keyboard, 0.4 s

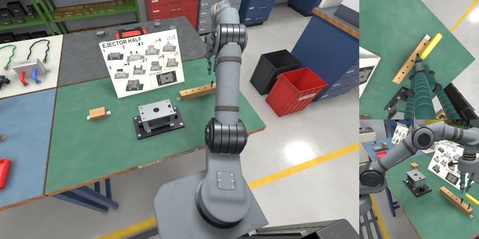R 184 600 734, 7 100 3, 99 -7 14, 26. Base. Camera 748, 0 82 57, 100 0 0

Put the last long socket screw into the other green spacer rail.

> d1 f7 w1
